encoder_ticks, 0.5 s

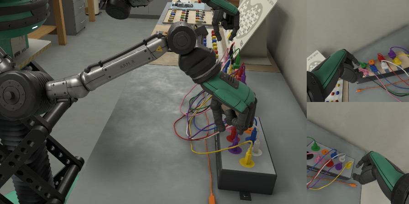R joints 45 21 -12 80 19 -79 18, 648 -280 157, 4 6 -100, 99 -16 3, 11, tips 15 28 124, 15 65 125, 6 44 74, -10 40 66, -21 39 60. L joints 60 22 -37 79 23 -84 39, 660 177 211, 5 -2 -100, -98 -19 -5, 11, tips 16 -28 124, 15 -65 125, 7 -43 74, -10 -40 66, -21 -39 59. Torso joints 309. Base. Camera 555 -814 508, -12 86 -49, 99 14 1
2556,2288,1911,2956,2261,1154,2250,11,15,28,124,15,65,125,6,44,74,-10,40,66,-21,39,60,2733,2303,1625,2943,2312,1097,2489,11,16,-28,124,15,-65,125,7,-43,74,-10,-40,66,-21,-39,59,309,0,0,2048

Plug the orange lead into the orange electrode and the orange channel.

2515,2347,1890,2983,2272,1173,2147,11,15,29,124,15,65,125,6,43,75,-10,40,66,-21,39,60,2657,2488,1634,3082,2358,1075,2359,12,16,-28,124,15,-65,125,7,-43,74,-10,-40,67,-21,-39,59,309,0,0,2048
